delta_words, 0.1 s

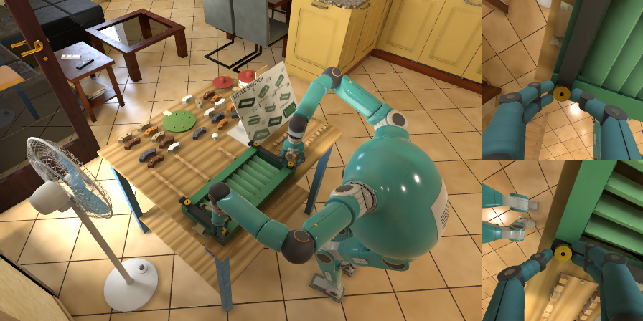R 224 1040 928, 0 100 0, -96 0 29, 28, tips 0 -23 146, 12 22 147, -12 22 147. L -72 1040 589, 0 100 0, 42 0 91, 27, tips 0 23 146, 12 -21 147, -12 -21 147. Base. Camera 1122, 0 74 67, 100 0 0

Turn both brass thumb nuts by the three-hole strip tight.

R right 0 ccw 28 open 1t500500500i500500500m500499500 L right 0 ccw 27 open 2t500501500i500500500m500500500 B500500500
